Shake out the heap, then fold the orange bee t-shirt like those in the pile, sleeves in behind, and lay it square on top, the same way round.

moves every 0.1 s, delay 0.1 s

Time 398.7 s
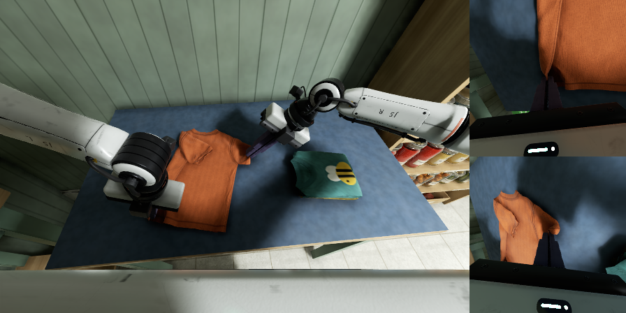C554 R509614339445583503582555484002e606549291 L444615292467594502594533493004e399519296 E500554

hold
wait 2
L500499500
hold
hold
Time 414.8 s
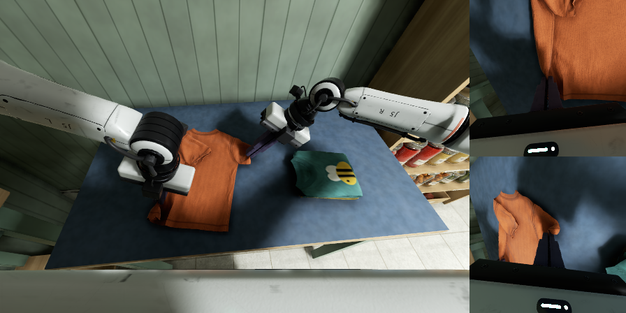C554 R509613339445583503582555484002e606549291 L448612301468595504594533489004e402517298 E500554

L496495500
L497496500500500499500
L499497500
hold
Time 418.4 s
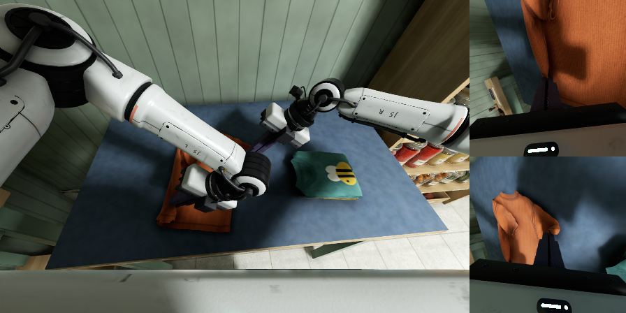C554 R509614339445583503582555484002e606549291 L458614300429569508569572491004e445526308 E500554

L498499500500500500513
L498498500
L497497500501500500506
L497497500
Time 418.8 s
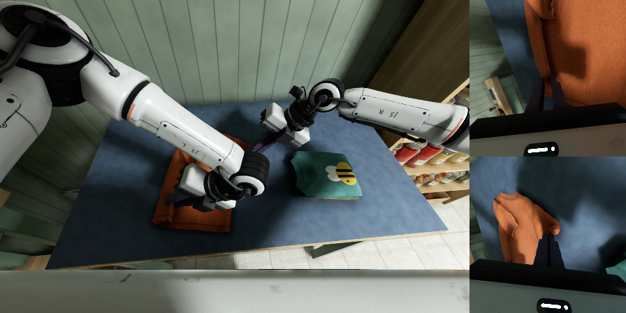C554 R509614339445583503582555484002e606549291 L457613299429569508569572491022e444525308 E500554

hold
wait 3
L501500500
hold
L502500500
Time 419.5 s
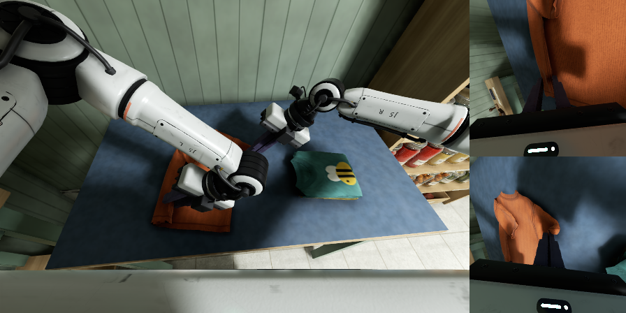C554 R509614339445583503582555484002e606549291 L456613300429569509569572492022e444525308 E500554

L503500499
L504500499
L505500499500500499500
L507500499
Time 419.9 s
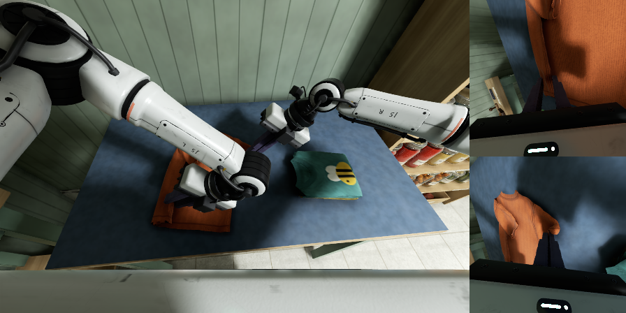C554 R509614339445583503582555484002e606549291 L458613299429569509569572492022e445525308 E500554

L508500499499500499500
L509500499499500499500
L509500499500500498500
L509500499500500498500
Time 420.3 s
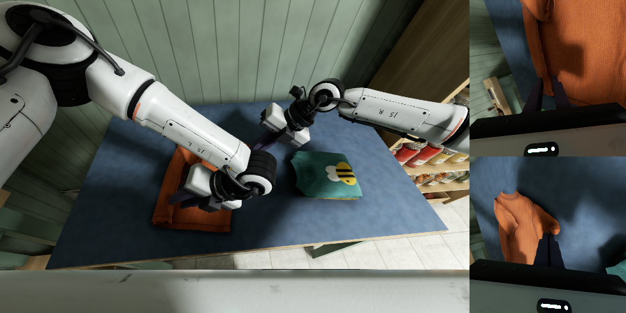C554 R509614339445583503582555484002e606549291 L461613299430571508570571491022e446525308 E500554

L508500499500500498500
L507500499500500498500
L506500500500500498500
L504499500500500497500
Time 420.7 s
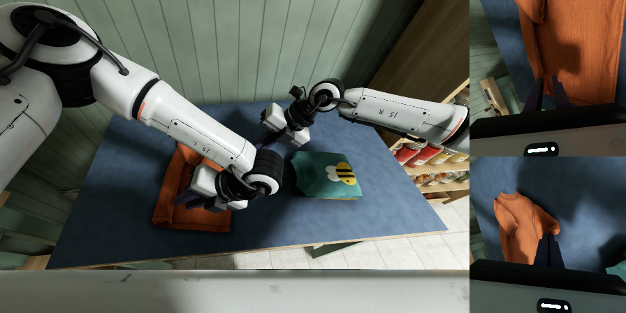C554 R509614339445583503582555484002e606549291 L465613298432573508572569491022e448525308 E500554

L502496500500500497500
L501492500499500497500
L502487500499500496500e493481498
L501483500500500495500e493473496
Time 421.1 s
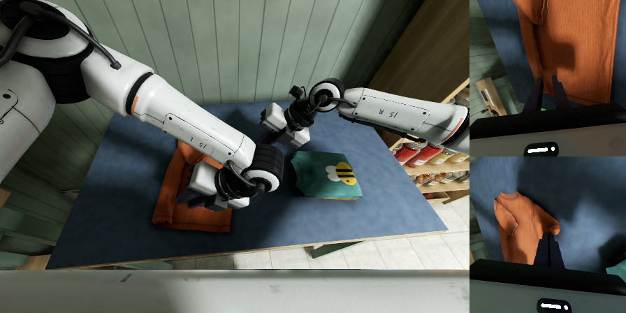C554 R509614339445583503582555484002e606549291 L466611298435576508575565491022e445524308 E500554

L501483499500500495500e491476496
L501485499499500495500
L500489500499500494500
L499492500499500494503
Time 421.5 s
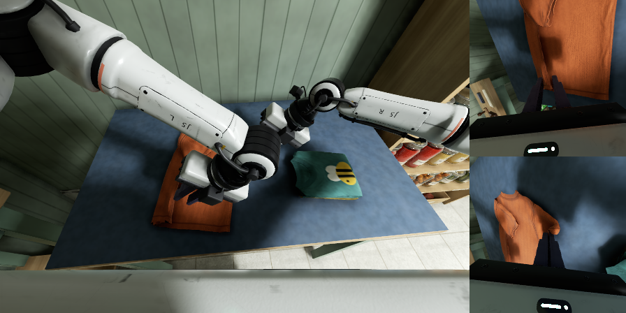C554 R509614339445583503582555484002e606549291 L467604298442581508580559490022e441514306 E500554

L497493499499500493500
L495493498498500492504
L493493498498500491500
L493494498499500490503
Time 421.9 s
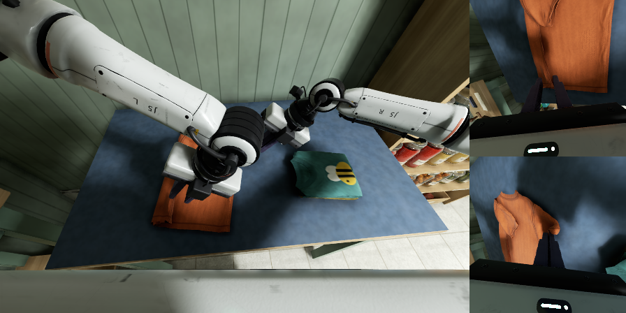C554 R509614339444583503582555484002e606549291 L465600298451587506586550489026e431510305 E500554

L491494497499499490500
L491494497499499490503
L490495498498500490500
L489495497498500490503
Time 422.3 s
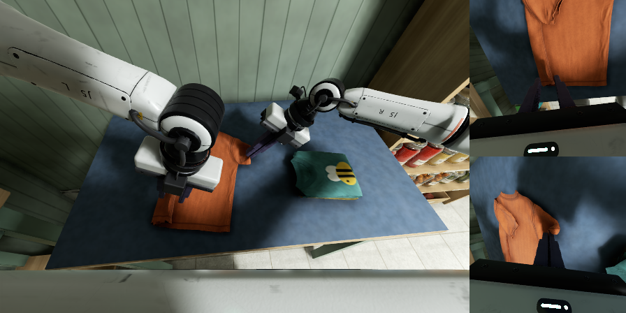C554 R509614339444583503582555484002e606549291 L462597297465594505593535489032e415509301 E500554

L490496497499500491500
L490496498499500492500
L490496498499500492500
L491496498499500492504
